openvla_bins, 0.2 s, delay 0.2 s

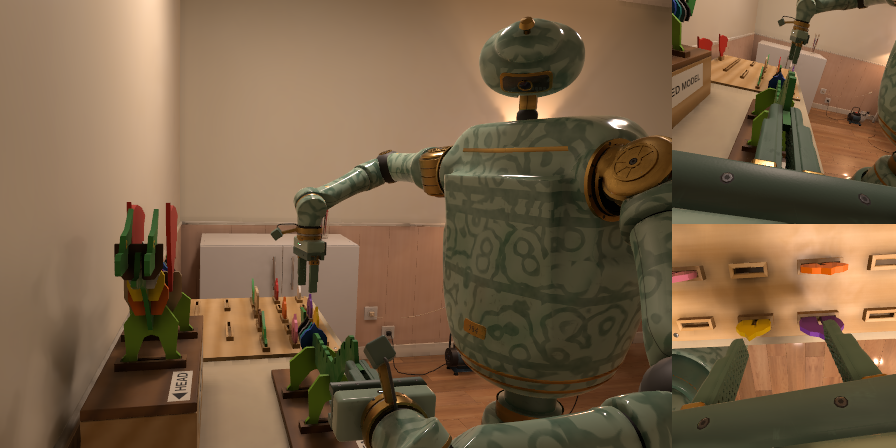R -76 158 1297, -4 99 11, -40 -12 91, 72. L 28 192 645, -23 -14 96, 97 1 24, 6. Base. Camera 428, 4 -99 -12

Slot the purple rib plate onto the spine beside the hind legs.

129 132 133 128 131 129 167 128 128 128 128 128 128 0 128 128 128
